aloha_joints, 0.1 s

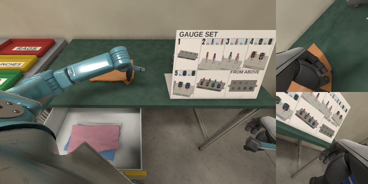R joints 123 44 -125 136 42 -70 105, 465 -170 933, 10 0 -99, 99 0 10, 50, tips 15 15 124, 21 80 125, 4 79 125. L joints 45 54 -39 112 28 -91 70, 528 360 868, 0 1 -100, -83 -55 -1, 6, tips 16 -38 123, 21 -58 124, 4 -60 125. Torso joints 258. Base. Head 34 49. Camera 152 44 1310, 55 37 -75, 56 -83 0
[0.786, 0.949, -0.673, 1.957, 0.496, -1.587, 1.225, 0.07, 0.016, -0.038, 0.123, 0.021, -0.058, 0.124, 0.004, -0.060, 0.125, 2.146, 0.776, -2.189, 2.377, 0.739, -1.229, 1.836, 0.52, 0.015, 0.015, 0.124, 0.021, 0.080, 0.125, 0.004, 0.079, 0.125, 0.258, 0.000, 0.000, 0.000, 0.599, 0.850]

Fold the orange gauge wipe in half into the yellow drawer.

[0.781, 0.955, -0.671, 1.972, 0.497, -1.594, 1.232, 0.21, 0.015, -0.031, 0.124, 0.021, -0.063, 0.125, 0.004, -0.063, 0.126, 2.146, 0.776, -2.189, 2.377, 0.739, -1.229, 1.836, 0.52, 0.015, 0.015, 0.124, 0.021, 0.080, 0.125, 0.004, 0.079, 0.125, 0.258, 0.000, 0.000, 0.000, 0.597, 0.850]
